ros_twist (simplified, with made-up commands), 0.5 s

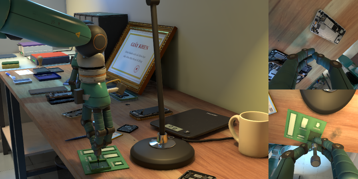R 443 -497 65, 1 0 -100, 18 -98 0, 4, tips 0 -11 144, 12 11 146, -12 11 146. L 557 18 49, -28 -13 -95, -70 -65 29, 0, tips 0 5 145, 12 -3 147, -12 -5 146. Base. Camera 172 -1256 391, 43 87 -25, 90 -45 -2

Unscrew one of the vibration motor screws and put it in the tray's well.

right_twist: {linear: {x: 0.008, y: 0.001, z: 0.002}, angular: {x: 0.00, y: 0.00, z: 0.00}}
right_gripper: {position: 0.000}
right_thumb: {thumb_x: 0.000, thumb_y: 0.000, thumb_z: 0.000}
right_index: {index_x: 0.000, index_y: 0.000, index_z: 0.000}
right_middle: {middle_x: 0.000, middle_y: 0.000, middle_z: 0.000}
left_twist: {linear: {x: 0.000, y: 0.000, z: 0.000}, angular: {x: 0.00, y: 0.00, z: 0.00}}
left_gripper: {position: 0.000}
left_thumb: {thumb_x: 0.000, thumb_y: 0.000, thumb_z: 0.000}
left_index: {index_x: 0.000, index_y: 0.000, index_z: 0.000}
left_middle: {middle_x: 0.000, middle_y: 0.000, middle_z: 0.000}
cmd_vel: {linear: {x: 0.000, y: 0.000}, angular: {z: 0.000}}
